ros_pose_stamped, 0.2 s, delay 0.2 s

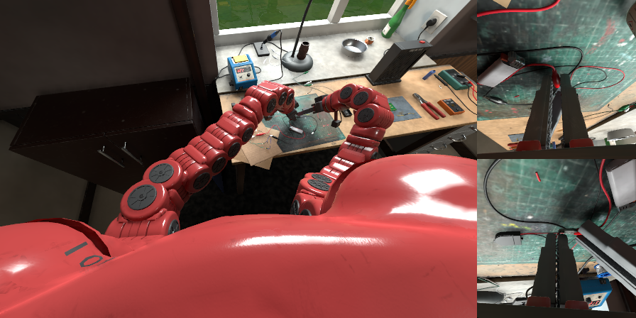R 611 -398 18, 49 32 -81, -28 94 20, 1. L 599 -359 11, 21 -54 -82, 96 27 7, 9. Camera 146 -14 589, 44 -8 -89, -18 -98 0
right_pose: {position: {x: 0.6114, y: -0.3979, z: 0.0175}, orientation: {x: -0.110, y: 0.945, z: 0.137, w: 0.276}}
right_gripper: {position: 0.0013}
left_pose: {position: {x: 0.5991, y: -0.3591, z: 0.0114}, orientation: {x: 0.584, y: 0.753, z: -0.156, w: 0.260}}
left_gripper: {position: 0.0090}

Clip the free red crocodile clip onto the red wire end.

right_pose: {position: {x: 0.6106, y: -0.3975, z: 0.0164}, orientation: {x: -0.044, y: 0.947, z: 0.111, w: 0.298}}
right_gripper: {position: 0.0000}
left_pose: {position: {x: 0.5974, y: -0.3594, z: 0.0123}, orientation: {x: 0.588, y: 0.750, z: -0.161, w: 0.257}}
left_gripper: {position: 0.0000}
